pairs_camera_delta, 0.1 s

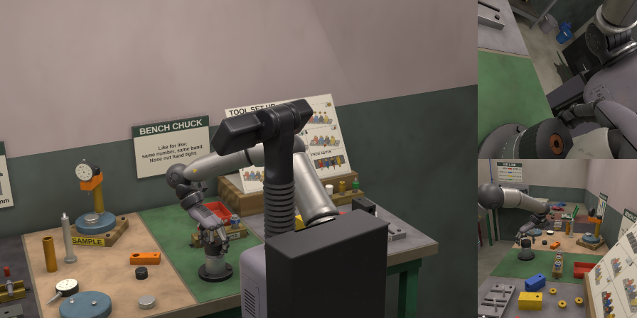R -67 227 1699, 4 94 34, 76 20 -62, 64, tips 13 1 105, 20 77 105, 6 77 105, -8 34 55. Base. Camera 867, -4 -94 -34

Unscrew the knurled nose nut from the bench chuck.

position x=+2 y=+0 z=+0 rotation rx=+1.3 ry=+30.6 rz=+11.0 grip=-1 thumb thumb_x=+0 thumb_y=+0 thumb_z=+0 middle middle_x=+0 middle_y=+0 middle_z=+0 ring ring_x=+0 ring_y=+0 ring_z=+0 | base forward=+0 left=+0 turn_left=+0.0
